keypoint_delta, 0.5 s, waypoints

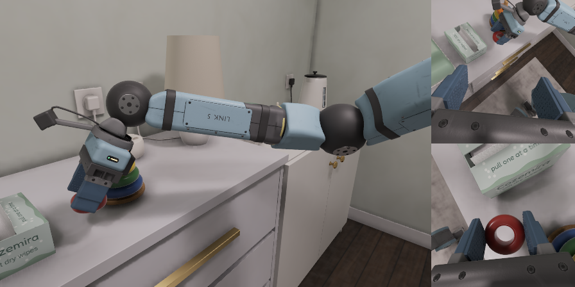R -223 245 420, -47 84 -27, -51 0 86, 55. L -230 32 164, 6 57 82, 99 -12 1, 94. Camera 1195, 0 34 94, 100 0 0

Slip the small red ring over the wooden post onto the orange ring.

R533412543460501539510501548
